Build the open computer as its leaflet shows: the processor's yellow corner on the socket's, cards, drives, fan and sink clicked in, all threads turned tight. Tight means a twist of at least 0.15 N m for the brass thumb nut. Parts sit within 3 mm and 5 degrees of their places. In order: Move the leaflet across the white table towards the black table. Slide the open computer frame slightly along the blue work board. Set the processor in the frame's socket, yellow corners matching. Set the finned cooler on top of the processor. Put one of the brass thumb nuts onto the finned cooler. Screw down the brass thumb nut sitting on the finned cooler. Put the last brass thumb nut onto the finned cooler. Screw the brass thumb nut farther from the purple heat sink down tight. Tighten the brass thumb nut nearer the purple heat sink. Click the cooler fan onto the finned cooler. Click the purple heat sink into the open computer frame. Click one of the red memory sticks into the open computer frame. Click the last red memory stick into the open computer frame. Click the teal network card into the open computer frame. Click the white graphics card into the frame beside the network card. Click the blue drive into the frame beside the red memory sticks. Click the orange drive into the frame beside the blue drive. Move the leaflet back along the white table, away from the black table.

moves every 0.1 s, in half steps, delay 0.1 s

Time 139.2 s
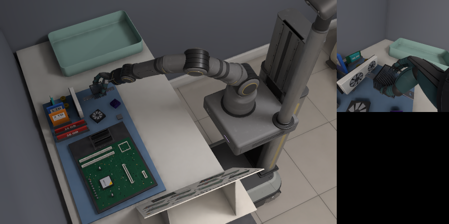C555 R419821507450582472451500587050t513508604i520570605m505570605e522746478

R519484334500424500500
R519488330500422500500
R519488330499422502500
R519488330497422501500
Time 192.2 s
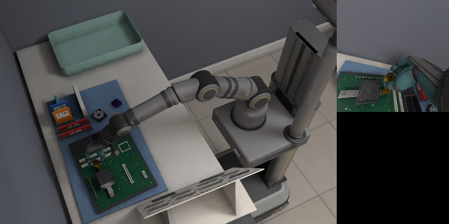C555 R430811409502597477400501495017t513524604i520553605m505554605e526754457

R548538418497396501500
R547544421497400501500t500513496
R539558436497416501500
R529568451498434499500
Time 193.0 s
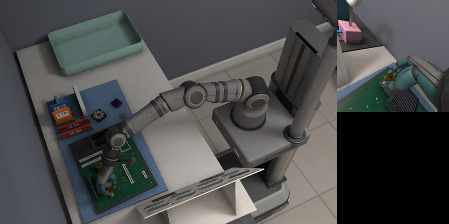C555 R441827392517597483429500429017t512523604i520553605m505554605e517771459

hold
hold
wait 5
R500506500
R500512500
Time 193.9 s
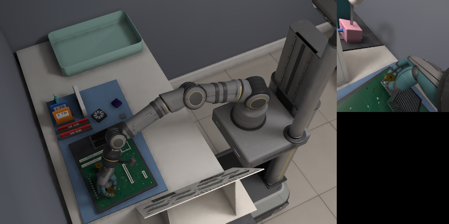C555 R441828392517597483430500429017t512523604i520553605m505554605e517772459

R500518500
R500516500
R500512500
hold
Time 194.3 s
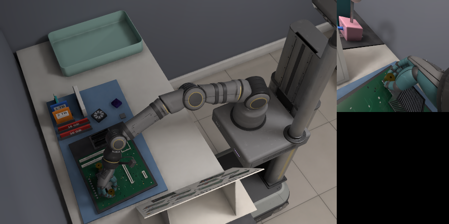C555 R441831392517597483430500429017t512524604i520553605m505554605e517773459

hold
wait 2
R501500503500510500500
R501500503500522500500
R502500501501546498500
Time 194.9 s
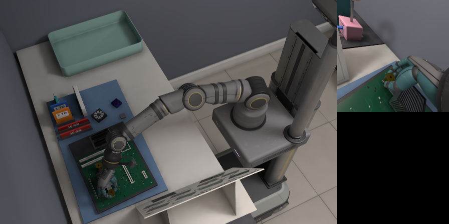C555 R441831392517597482428500431017t512524604i520553605m505554605e517772459

R504502501501568498500
R503502503500576500500t503513496
R503500503500570500500
R501500503500548500500
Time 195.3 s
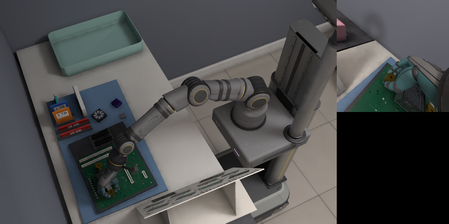C555 R441831392512597479411501454017t511524604i520553605m505554605e521763457

hold
hold
hold
hold
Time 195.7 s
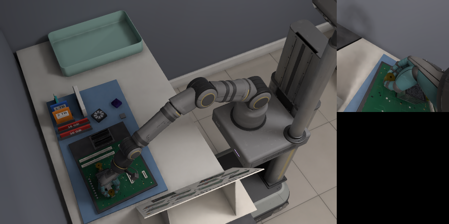C555 R441831392507597477404500474017t513524604i520553605m505554605e525759451

Rt501510498i499495499m500494498
Rt500503499i500498499m500498499
Rt500499500i500501500m500501500
Rt500499500i500501500m500501500
Rt500498500i500502500m500502500
Rt500498500i500502500m500502500
Rt500494500i500507500m500506500
Rt500489500i500512500m500511500
Rt500485500i500516500m500515500
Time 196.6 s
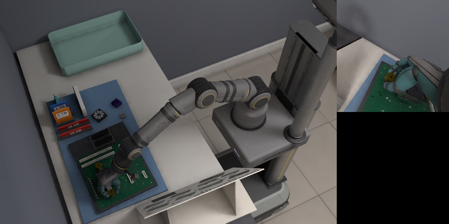C555 R441832392507597477404501474025t512520604i520558605m505558605e525759451

Rm500512500
hold
hold
hold
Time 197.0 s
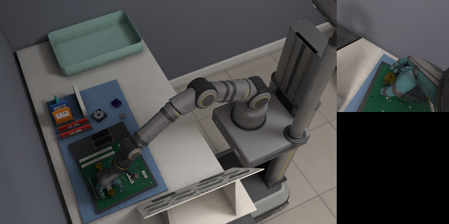C555 R441831392507597477404501474055t512505604i520573605m506573605e525759451

hold
R499498502499500502500
R499498502500500504500
R498498499504500508500
R498498499506500513500
R498498499509500516500
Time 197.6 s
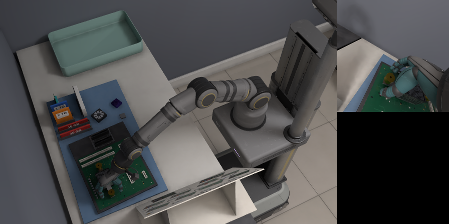C555 R441831392505597477404499474056t512505604i520573605m506574605e525758451

R497496497509500521500
R497494497511500521500
R497494497511500521500
R496496499511500521500
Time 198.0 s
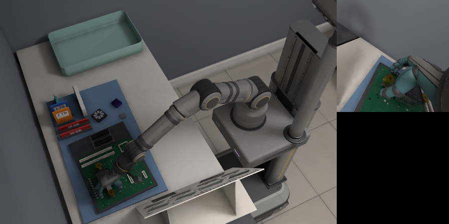C555 R440831392495598482404490473056t512505604i520573605m506574605e528756447

R496496499511500521500
R496496499509500522500
R496494499509500522500
R494494498509500521500
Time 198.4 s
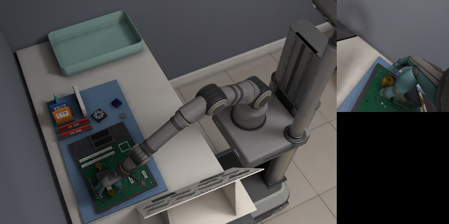C555 R439830391482598488406479472056t512505604i520573605m506574605e534755439

R489494496507500515500
R485496494
R483498487
R487500478
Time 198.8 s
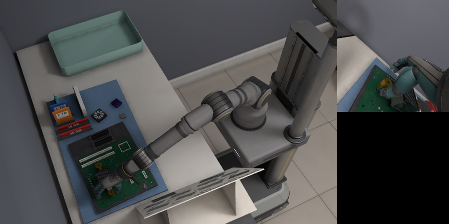C555 R438830391474596492408473471056t512505604i520573605m506574605e537757435

R484500475t501503501
R476500474
R468500484t502507501
R462500494t501509501
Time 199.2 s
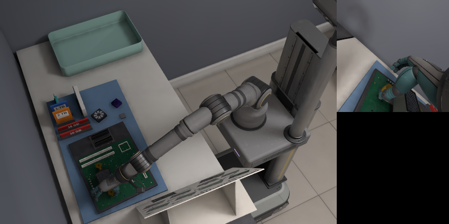C555 R436829387474596492408473471062t512499604i520573605m506574605e535760434

R464500510t499510500
R469500520t497509500
R481498529
R494500534t494503500
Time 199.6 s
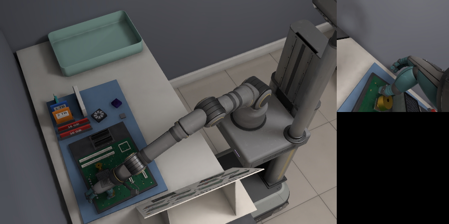C555 R430829386474596492408472472053t517508605i520573605m506574605e531765436

R509502533t494499499
R521502529t494496499
R531502520t495493500
R535502509t497490500
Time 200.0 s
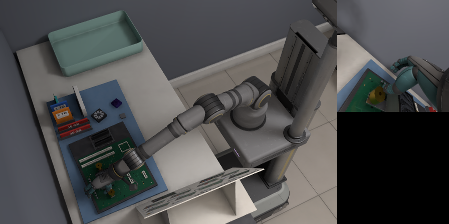C555 R430829391473596492408472472046t512515604i520573605m506574605e531762437

R536502496t500488500
R529500485t502489500
R519498477t505492500
R507500471t507495500
